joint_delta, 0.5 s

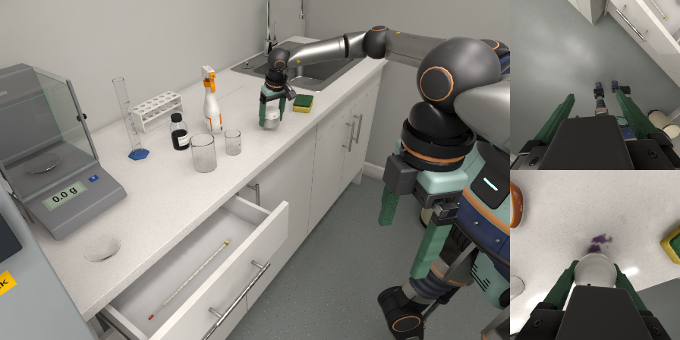R joints 77 74 -86 66 -101 76 -116, 442 -610 173, 7 -19 -98, -94 -35 0, 61. L joints 111 37 -86 100 -70 103 -114, 411 150 392, 0 0 -100, 0 -100 0, 80. Torso joints 395. Camera 642 429 749, -11 -79 -60, -99 15 -3

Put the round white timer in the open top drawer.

R556471485638476563601490 L500501500500500500500500
